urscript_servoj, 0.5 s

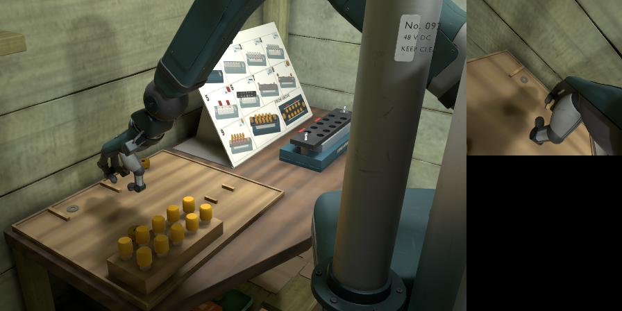R joints -60 46 98 -1 -1, 357 552 49, 1 1 -100, 49 87 1, 20, tips 17 22 107, 17 71 108, 6 43 74. Torso joints 624. Base. Camera -421 262 515, 89 8 -44, 10 -100 1
servoj([-1.0528, 0.7955, 1.7052, -0.0170, -0.0104])
rq_move(202)
set_thumb([0.017, 0.022, 0.107])
set_index([0.017, 0.071, 0.108])
set_middle([0.006, 0.043, 0.074])
set_torso([0.624])
set_base([0.000, 0.000, 0.0000])

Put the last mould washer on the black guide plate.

servoj([-1.1509, 0.9751, 1.3666, 0.1350, -0.0109])
rq_move(201)
set_base([0.000, 0.000, 0.0002])
